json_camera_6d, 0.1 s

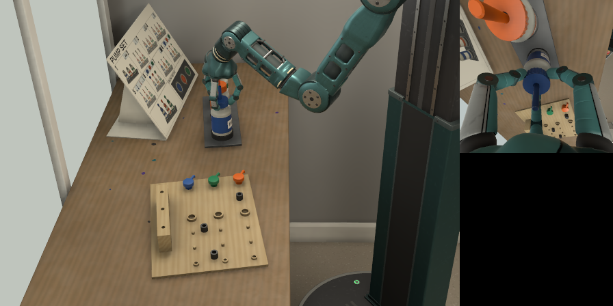R -28 -150 1948, 0 82 57, 67 42 -61, 39, tips 0 -27 151, 25 14 151, -24 14 151. Base. Camera 1094, -5 -83 -56
{"arm": {"position": [-0.028, -0.150, 1.948], "rotation": [0.741, -0.386, 0.550, 0.671, 0.423, -0.608], "gripper": 0.039, "thumb": [0.000, -0.027, 0.151], "index": [0.025, 0.014, 0.151], "middle": [-0.024, 0.014, 0.151]}, "base": [0.000, 0.000, 0.000]}

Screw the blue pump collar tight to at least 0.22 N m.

{"arm": {"position": [-0.029, -0.149, 1.948], "rotation": [0.963, -0.169, 0.212, 0.271, 0.563, -0.781], "gripper": 0.023, "thumb": [0.000, -0.005, 0.141], "index": [-0.005, -0.003, 0.133], "middle": [0.005, -0.003, 0.134]}, "base": [0.000, 0.000, 0.000]}
